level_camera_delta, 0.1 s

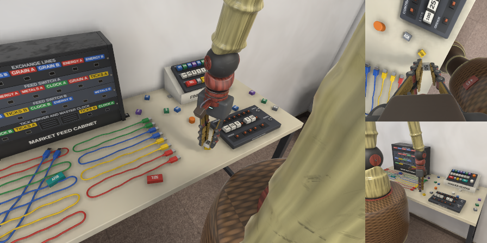R 102 501 495, -1 100 0, 82 0 -57, 21. Base. Camera 570, 2 65 76, 100 -3 0

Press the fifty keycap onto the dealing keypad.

R526488522500463500494 B500500500
